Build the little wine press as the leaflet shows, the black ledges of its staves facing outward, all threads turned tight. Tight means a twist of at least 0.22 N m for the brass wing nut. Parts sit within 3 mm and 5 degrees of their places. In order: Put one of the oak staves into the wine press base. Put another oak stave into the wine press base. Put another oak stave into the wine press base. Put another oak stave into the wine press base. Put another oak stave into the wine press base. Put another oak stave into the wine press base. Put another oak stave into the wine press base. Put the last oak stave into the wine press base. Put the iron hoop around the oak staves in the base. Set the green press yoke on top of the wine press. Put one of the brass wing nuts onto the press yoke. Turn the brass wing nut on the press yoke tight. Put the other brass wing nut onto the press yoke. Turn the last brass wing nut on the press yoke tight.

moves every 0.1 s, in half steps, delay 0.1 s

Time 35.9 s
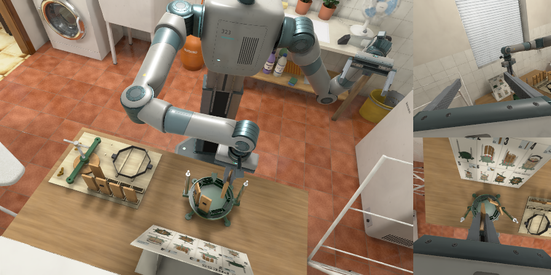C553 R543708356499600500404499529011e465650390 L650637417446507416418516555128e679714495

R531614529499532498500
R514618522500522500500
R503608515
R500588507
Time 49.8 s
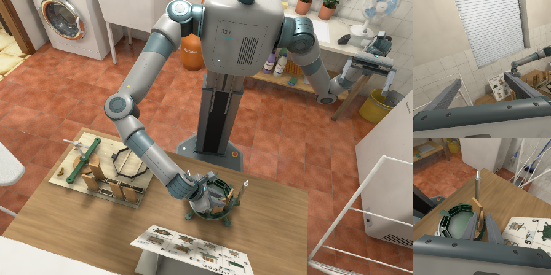C553 R540741352562577515524500403026e442673404 L650637417446507416418516555128e679714495

R389450517496512515508
R370466519497514517500
R364478521497512517500
R362484522499512518500
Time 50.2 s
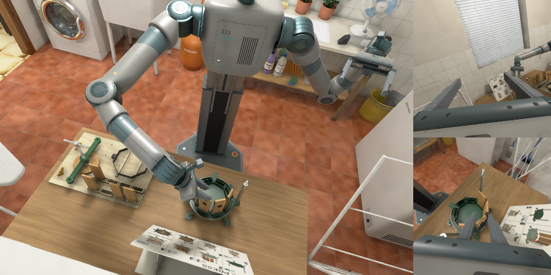C553 R523731354556583509517499401034e427662410 L649637417446507416418516555128e679714495

R362490525499512518500
R362494525500514517500
R363498526500514517500e435464557
R363502526501514519500e439466559
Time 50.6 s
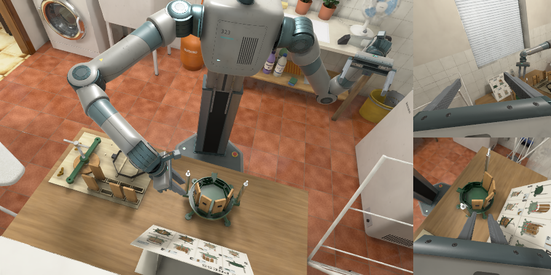C553 R501729357548588504510499401034e412656420 L649637417446507416418516555128e679714495

R363502526500512520500
R363506529500512520500
R363506529500512517500
R362508532501514519500
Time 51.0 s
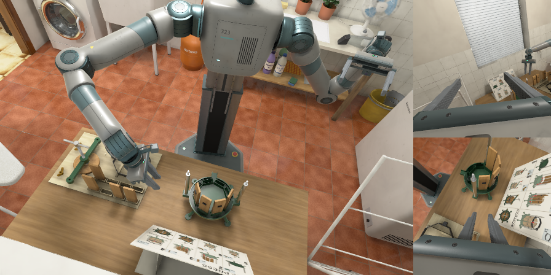C553 R473730362536593500501500400034e402651432 L649637417446507416418516555128e679714495

R363510533501514519500
R366514537501514519500
R367516538501514519500e469482555
R368520540501514519500
